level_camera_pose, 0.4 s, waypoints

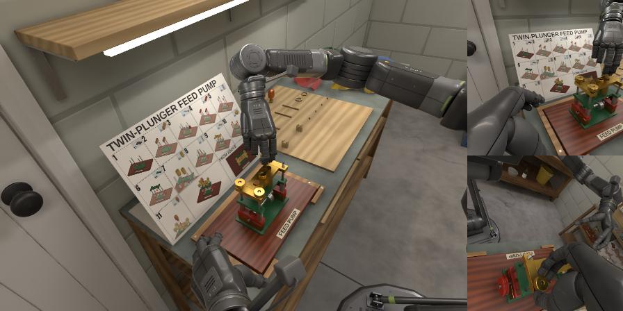R 43 444 510, 0 100 0, 15 0 -99, 21, tips 15 28 124, 23 65 125, 6 64 125, -10 40 66, -21 39 59. L -27 458 241, 29 79 54, 73 18 -66, 96, tips 15 12 123, 21 -106 124, 4 -106 125, -13 -107 122, -28 -104 102. Base. Camera 610, -5 65 75, 100 8 0
R511611378500600500515500401021t500500500i500500500m500500500r500500500l500500500 L493614310529579554573518434096t500500500i500500500m500500500r500500500l500500500 B500500500

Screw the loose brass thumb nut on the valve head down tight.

R511611378500600500456500410002t502516495i500494498m500495498r500500497l501500497
